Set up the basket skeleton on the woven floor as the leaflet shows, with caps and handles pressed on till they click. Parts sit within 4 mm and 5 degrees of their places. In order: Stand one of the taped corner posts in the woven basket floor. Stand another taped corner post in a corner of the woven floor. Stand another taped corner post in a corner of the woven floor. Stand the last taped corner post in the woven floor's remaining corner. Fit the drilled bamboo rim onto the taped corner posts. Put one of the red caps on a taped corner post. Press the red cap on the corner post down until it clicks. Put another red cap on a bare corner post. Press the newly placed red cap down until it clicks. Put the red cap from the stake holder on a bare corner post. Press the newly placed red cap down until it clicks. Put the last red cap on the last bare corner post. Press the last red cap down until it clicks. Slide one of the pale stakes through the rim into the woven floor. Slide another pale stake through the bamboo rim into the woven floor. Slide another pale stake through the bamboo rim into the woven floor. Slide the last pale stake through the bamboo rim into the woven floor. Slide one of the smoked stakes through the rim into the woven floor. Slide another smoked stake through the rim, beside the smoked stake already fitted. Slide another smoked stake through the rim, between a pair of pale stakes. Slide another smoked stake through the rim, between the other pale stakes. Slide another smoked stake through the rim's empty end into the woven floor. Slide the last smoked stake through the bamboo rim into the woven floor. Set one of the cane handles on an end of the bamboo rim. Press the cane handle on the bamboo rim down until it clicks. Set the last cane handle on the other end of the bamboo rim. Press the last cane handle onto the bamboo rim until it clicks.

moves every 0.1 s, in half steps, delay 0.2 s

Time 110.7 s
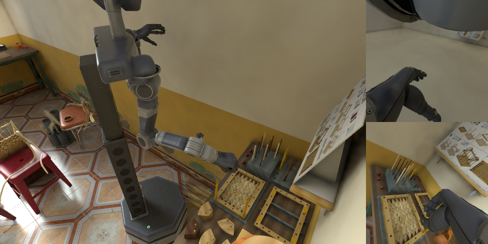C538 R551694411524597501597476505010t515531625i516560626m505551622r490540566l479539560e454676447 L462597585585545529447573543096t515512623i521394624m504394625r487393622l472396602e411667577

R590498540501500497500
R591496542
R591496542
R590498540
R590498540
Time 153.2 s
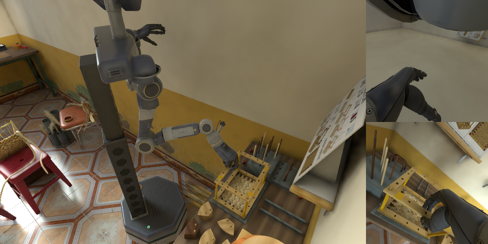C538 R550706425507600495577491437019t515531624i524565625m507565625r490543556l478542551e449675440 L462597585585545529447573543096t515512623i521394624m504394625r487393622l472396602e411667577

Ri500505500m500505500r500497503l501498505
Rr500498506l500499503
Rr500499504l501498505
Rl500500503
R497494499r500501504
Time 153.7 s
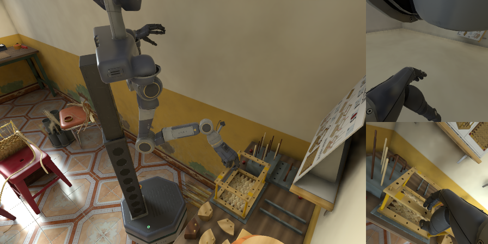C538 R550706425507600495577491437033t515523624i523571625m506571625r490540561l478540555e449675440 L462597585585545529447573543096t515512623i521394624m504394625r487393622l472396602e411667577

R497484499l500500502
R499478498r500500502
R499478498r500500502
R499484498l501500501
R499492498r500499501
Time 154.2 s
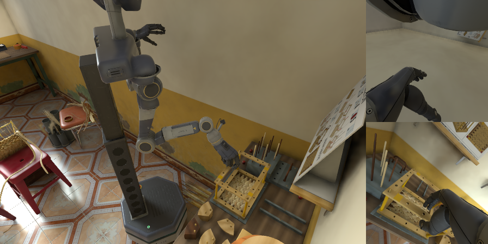C538 R550702425507600495577491437033t515523624i523571625m506571625r490541565l478540558e450675441 L462597585585545529447573543096t515512623i521394624m504394625r487393622l472396602e411667577

hold
Rl500499501
hold
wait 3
R499482498
R499468498
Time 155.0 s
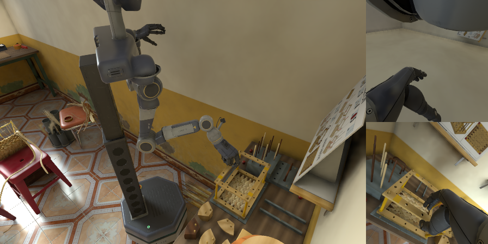C538 R550701425507600495577491437033t515523624i523571625m506571625r490540566l478539560e450675441 L462597585585545529447573543096t515512623i521394624m504394625r487393622l472396602e411667577

R499466498
R499470498
R497482499
hold
hold
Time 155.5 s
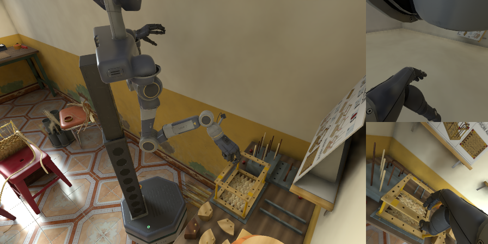C538 R550694425507600495577491437033t515523624i523571625m506571625r490540566l478539560e453676442 L462597585585545529447573543096t515512623i521394624m504394625r487393622l472396602e411667577

R498500497
Ri500501500
Rt500496501i499506502m499496498
Rt500485502i497517502m499483487
Rt500474500i495525500m499474468
Rt500470498i493525498m500478458
Rt501478497i495519496m501491467
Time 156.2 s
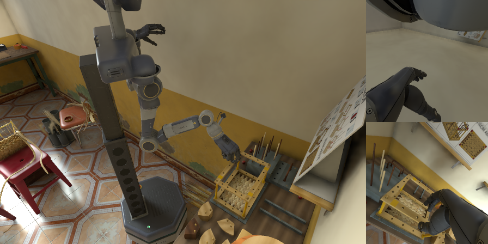C538 R550694425507600495577491437046t514510626i521587627m505554611r490540566l478539560e453676442 L462597585585545529447573543096t515512623i521394624m504394625r487393622l472396602e411667577

Ri497510497m501500482
Rm501500492
Ri499501500
hold
hold
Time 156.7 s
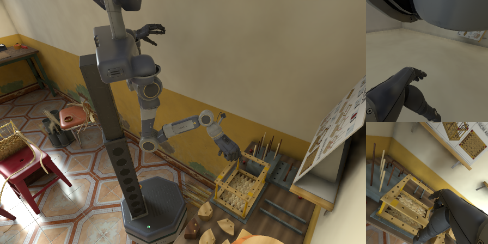C538 R550694425507600495577491437072t515488623i516606623m506544575r490540566l478539560e453676442 L462597585585545529447573543096t515512623i521394624m504394625r487393622l472396602e411667577

R513500518496490500500t500503501i500490502
R529500538491478501500t500511501i500488502
R538500549489472502500i500488501
R540504553487468501500t500513500i500488500
R541508554485466502500t500511500i500489500
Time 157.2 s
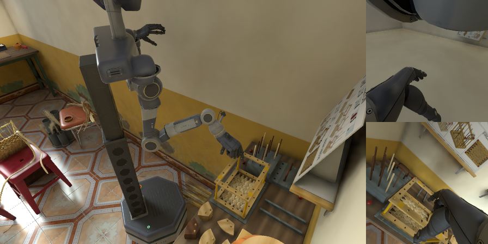C538 R555694432507599491585489449057t516497625i515594626m507544575r490540566l478539560e457676444 L462597585585545529447573543096t515512623i521394624m504394625r487393622l472396602e411667577

R541510554487466501500t500513500i500489500
R540512553487468501500t500513500i500489500
R539514554487468501500t500511500i500488500
R540516553486466500500t500510500i500488500
R539518551486466500500t500509500i500494500
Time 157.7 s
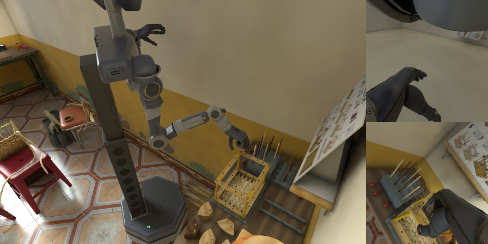C538 R568697447509597479597486480030t515515624i515576626m507544575r490540566l478539560e464676448 L462597585585545529447573543096t515512623i521394624m504394625r487393622l472396602e411667577

R536522549487468501500t500498500
R533526545487468501500t500507499i501489498m500500498r500501499l501500499
R528534537488466500500t500502500i500498500m499500499r500501500l501500500
R520540528488466500500t500505500
R511550517487466501500t500504500i500499500r500500501
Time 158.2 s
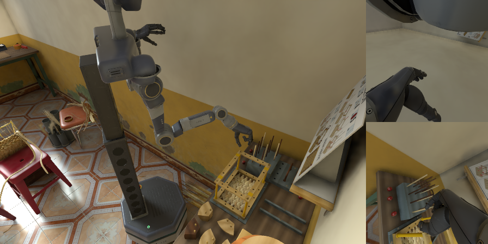C538 R578704460516594470598487514016t515523624i516564625m507544574r490540565l479539559e470675451 L462597585585545529447573542096t515512623i521394624m504394625r487393622l472396602e411667577

R505558508487466501500t500502500i500502500
R499566503487468501500
R497570499487468501500i499503500
R496570498487466501500
R497568499488468500500
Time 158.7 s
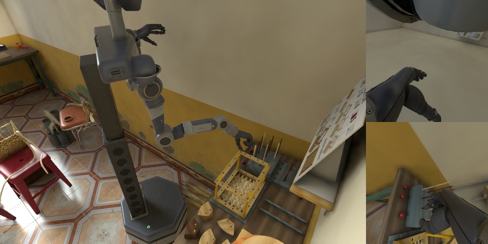C538 R580723462526589463587494548015t516526624i515568625m506544574r490540566l479539560e470675450 L462597585585545529447573542096t515512623i521394624m504394625r487393622l472396602e411667577

R497560499488472500500
R496546498491478501500
R497524499496486500500
R499506498
hold
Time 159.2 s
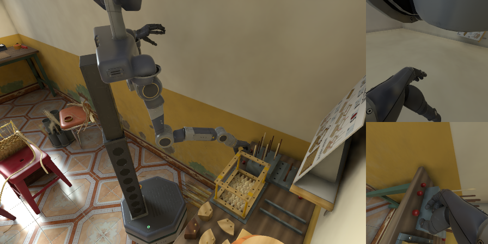C538 R580735462533587462576500565015t516526624i515568625m506544574r490540566l479539560e470675449 L462597585585545529447573543096t515512623i521394624m504394625r487393622l472396602e411667577

hold
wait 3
R502516499
R506532498
R505534497
R502528499
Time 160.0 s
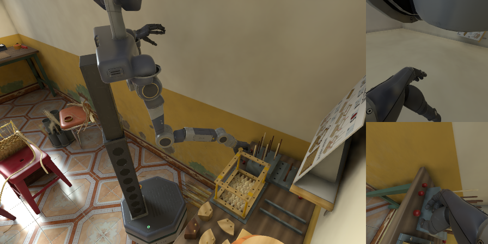C538 R581739462533587462576500565015t516526624i515568625m506544574r490540566l479539560e472675449 L462597585585545529447573542096t515512623i521394624m504394625r487393622l472396602e411667577

R499516498
hold
R497500499
hold
Rt500504500i500497500
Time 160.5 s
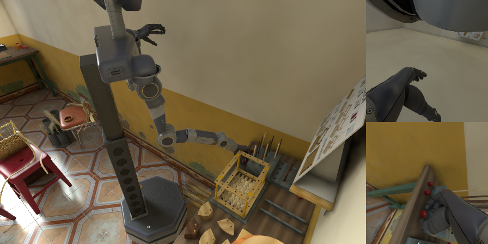C538 R581743462533587462576500565015t516526624i515568625m506544574r490540566l479539560e473675450 L462597585585545529447573543096t515512623i521394624m504394625r487393622l472396602e411667577

Rt500505500i501490500
Ri500493500
Rt499504500i500495500
Rt499500500i500499500
Rt500504499i501495499r500500499l500500499
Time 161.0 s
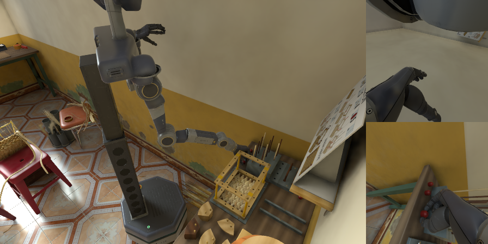C538 R581743462533587462576500565008t515530624i515561626m506544574r490540566l479539560e473675450 L462597585585545529447573543096t515512623i521394624m504394625r487393622l472396602e411667577

Rt501508498i501490497m500500497r500500497l500500498
Rt502511497i502488496l501500497
R499494498i501490496m501500497r500500497
R499468498500502500500t502512497i502489497m501500497r500500497l501501497
R499440498500506500500t501512497i501490497m500500497r500500497
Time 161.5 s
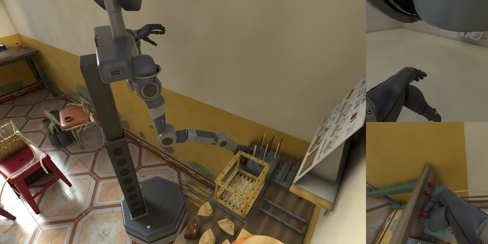C538 R581743462533587462576500565006t515531624i516559625m506544571r490540563l479539557e473675450 L462597585585545529447573543096t515512623i521394624m504394625r487393622l472396602e411667577

R498418497500512500500m500500497r500500497l500500498
R497408495500518500500m500500497r500500497l500500498
R490406488500520500500
R482406478498520501500m500500497r500501497l500501498
R476408470498520501500
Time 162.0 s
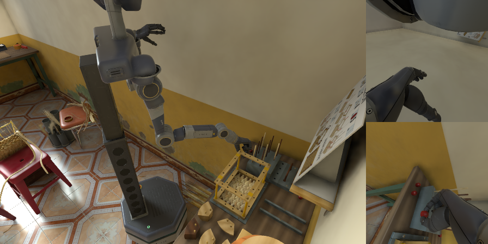C538 R581723462529587459582499557005t515531624i516559625m507544567r490540559l479540554e470675449 L462597585585545529447573543096t515512623i521394624m504394625r487393622l472396602e411667577

R472410468500518500500m500500497l500501498
R469414463501518502500
R468426461501518502500m500501498r499501499l500501499
R469464463498514501500
R473502465498510501500
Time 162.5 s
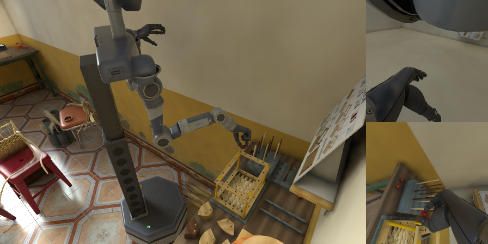C538 R572697452520587455592499540005t515531624i516559625m507544563r490541557l478541551e467676448 L462597585585545529447573543096t515512623i521394624m504394625r487393622l472396602e411667577

R483512477r500502499
R495506492500502500500
hold
hold
hold
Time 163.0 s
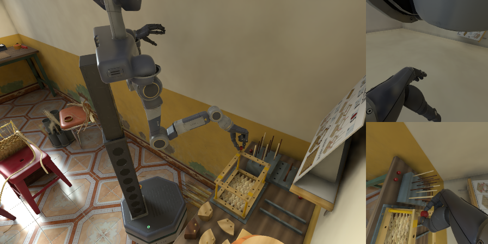C538 R568698447518587453594500535006t515531624i516559625m507545563r490543556l478542551e464676447 L462597585585545529447573542096t515512623i521394624m504394625r487393622l472396602e411667577

hold
hold
R499500498501500497500
R500502500
R498504501501500494500
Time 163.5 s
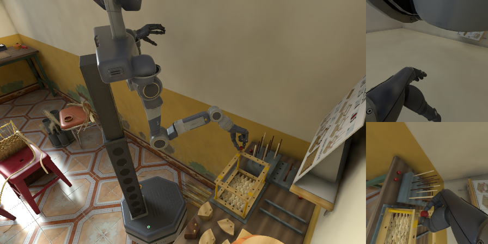C538 R569698447519586453593499535006t515531624i516559625m507545563r490543556l478542551e464676446 L462597585585545529447573543096t515512623i521394624m504394625r487393622l472396602e411667577

R500506500501500494500
R499508498500500496500
R499510498
R497514499
R499514498
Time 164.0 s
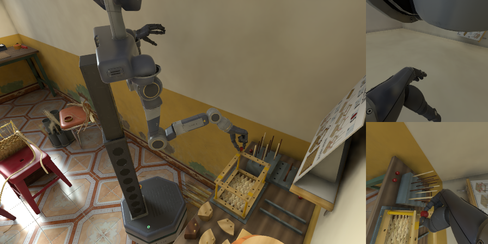C538 R569700448521586453593496535006t515531624i516559625m507545563r490543556l478542551e461676445 L462597585585545529447573543096t515512623i521394624m504394625r487393622l472396602e411667577

R499508498
hold
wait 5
Rt501506498i501494498
Rt501500500i500499500
Rt500498500i500502500
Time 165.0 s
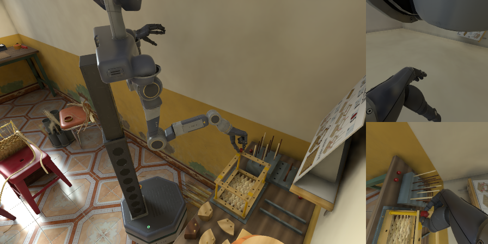C538 R569702448521586453593496535006t515531624i516559625m507545563r490543556l478542551e461676445 L462597585585545529447573543096t515512623i521394624m504394625r487393622l472396602e411667577

Rt500497500i500503500
Rt500497500i500504500
Rt500495500i500507500m500500502r500499502l500499501
Rt499498500i499505500m500497504r500496503l501497503
Rm500500505r500499505l501498505
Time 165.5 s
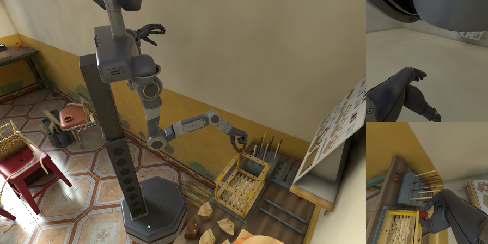C538 R569702448521586453593496535014t516526624i516566626m507545564r490543557l478541552e461676445 L462597585585545529447573543096t515512623i521394624m504394625r487393622l472396602e411667577

Rm500500506r500499504
Rr500501505
R499490498503500501500r500499505l500500502
R498474497m499500502
R497470495509500506500m499500502r500500502l500500502
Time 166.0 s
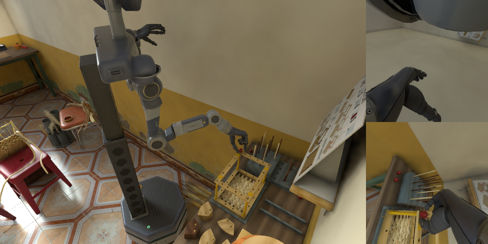C538 R569700448521586454593496535015t515526624i515568626m507544570r490541564l479539557e461676445 L462597585585545529447573543096t515512623i521394624m504394625r487393622l472396602e411667577

R494478494516502514500r500500501
R495488492521502518500m500500502r500500501l500500502
R494492490523502518500m500500502
R493492488525502520500
R492492491526500522500m500500502
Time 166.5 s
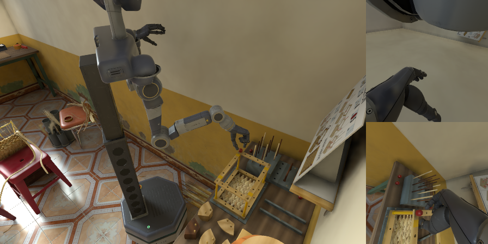C538 R567696447508595470594503534015t515526624i515568626m506544573r490540566l478539559e468676448 L462597585585545529447573543096t515512623i521394624m504394625r487393622l472396602e411667577

R492494491526500522500e542492518
R494494490525502520500
R493498493522502517500
R495504492516502514500
R497504495511500510500
